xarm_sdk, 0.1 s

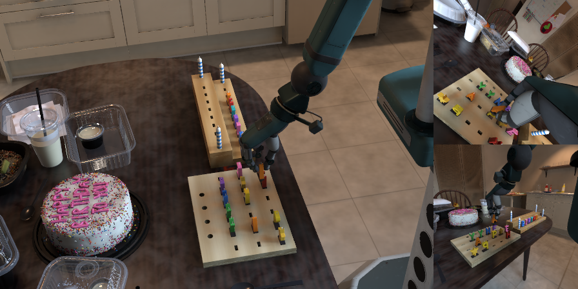R 49 493 143, 0 -2 -100, 0 100 -2, 1, tips 15 35 124, 16 57 125, 6 44 72. Base. Camera -911 700 1016, 77 -9 -63, -16 -99 -6
arm.set_servo_cartesian([48.7, 492.9, 143.5, -178.7, 0.2, 179.9])
arm.set_gripper_position(10)
arm.move_thumb(14.8, 34.5, 124.1)
arm.move_index(15.9, 57.2, 125.4)
arm.move_middle(6.2, 44.1, 72.2)
base.move(0.0, 0.0, 0.0)

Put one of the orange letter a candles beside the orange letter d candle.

arm.set_servo_cartesian([48.2, 492.7, 143.7, -178.7, 0.2, 179.9])
arm.set_gripper_position(0)
arm.move_thumb(15.0, 35.9, 124.5)
arm.move_index(15.7, 55.2, 125.7)
arm.move_middle(6.1, 43.9, 72.0)
base.move(54.5, 0.0, 0.0)
